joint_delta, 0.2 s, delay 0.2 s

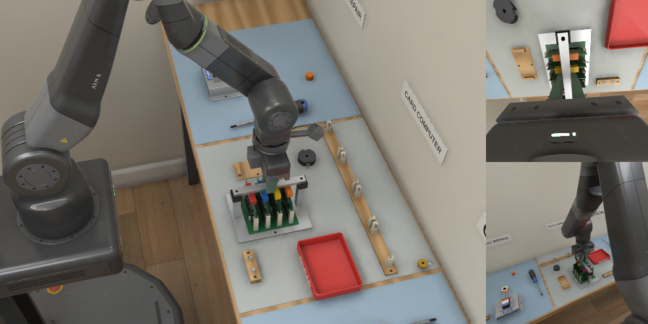R joints -2 39 100 0 41 2, 493 -48 105, 0 0 -100, 1 -100 0, 15. Torso joints 486. Base. Camera 255 -790 1121, 15 62 -77, 97 -24 0

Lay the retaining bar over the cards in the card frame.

R499503504498489503511 B500500500
